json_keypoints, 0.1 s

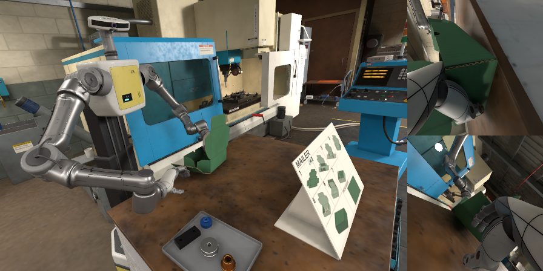R 501 -251 906, 27 65 -71, -8 75 65, 54, tips 13 15 134, 25 86 135, 6 85 136, -11 86 131. L 574 101 872, 78 -9 -62, 9 100 -2, 3, tips 17 -41 134, 24 -60 134, 7 -60 135, -11 -59 130. Base. Camera 867 -887 1404, -33 87 -36, 94 32 -9
{"right": {"points": [468.3, -328.1, 991.2, 503.7, -278.5, 881.4, 497.5, -222.5, 929.7], "thumb": [12.8, 15.3, 133.9], "index": [25.2, 86.3, 135.2], "middle": [6.4, 85.2, 135.8], "ring": [-11.2, 86.3, 130.8]}, "left": {"points": [480.2, 111.2, 946.3, 575.2, 112.3, 872.2, 573.0, 89.0, 872.7], "thumb": [17.0, -40.7, 133.7], "index": [24.1, -60.5, 133.5], "middle": [6.9, -60.1, 134.7], "ring": [-11.2, -59.0, 129.8]}, "base": [0.0, 0.0, 0.000]}

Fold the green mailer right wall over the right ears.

{"right": {"points": [469.8, -327.3, 989.7, 504.8, -277.0, 880.0, 498.7, -220.9, 929.4], "thumb": [13.0, 14.8, 133.8], "index": [25.2, 86.4, 135.2], "middle": [6.4, 87.2, 135.8], "ring": [-11.1, 86.4, 130.9]}, "left": {"points": [477.9, 100.8, 935.5, 576.0, 109.0, 866.2, 574.3, 89.0, 864.3], "thumb": [21.1, -72.5, 118.3], "index": [22.5, -46.2, 127.7], "middle": [6.2, -51.1, 130.0], "ring": [-11.1, -58.5, 129.9]}}
